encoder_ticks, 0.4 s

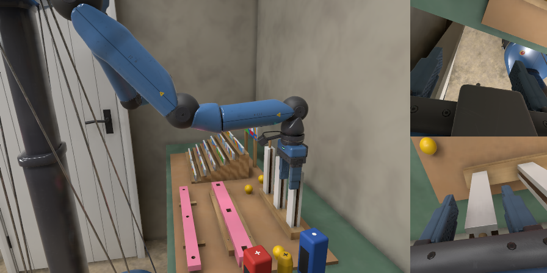R joints 11 33 61 0 -95 -2, 618 -317 205, -1 0 -100, 16 99 0, 60. L joints 49 20 89 0 -109 -49, 390 570 243, 0 0 -100, 0 -100 0, 94. Torso joints 841. Base. Camera 163 -951 581, 27 92 -29, 95 -29 -3
2170,2425,2745,2049,969,2030,60,2604,2275,3063,2048,806,1492,94,841,0,0,2048

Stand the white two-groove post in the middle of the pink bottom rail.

2170,2484,2639,2050,1021,2030,60,2604,2275,3063,2048,806,1492,94,841,0,0,2048
